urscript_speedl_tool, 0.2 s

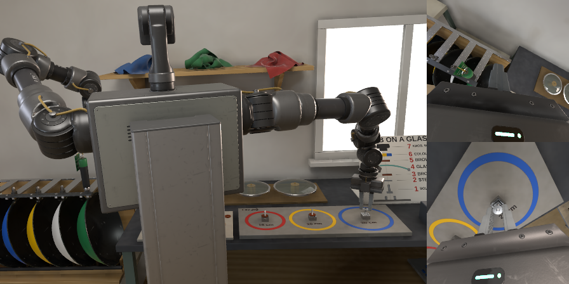R 562 630 1277, 0 100 0, 84 0 -54, 20. L -471 328 1411, -17 71 69, 97 0 25, 0. Base. Camera 1497, -1 26 97, 100 5 0

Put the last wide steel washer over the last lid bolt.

speedl(in_tool([0.000, 0.000, 0.022, 0.00, 0.00, 0.00]), a=5) # right
rq_move(216) # right
speedl(in_tool([0.000, 0.000, 0.000, 0.00, 0.00, 0.00]), a=5) # left
rq_move(254) # left
set_base([0.000, 0.000, 0.00])
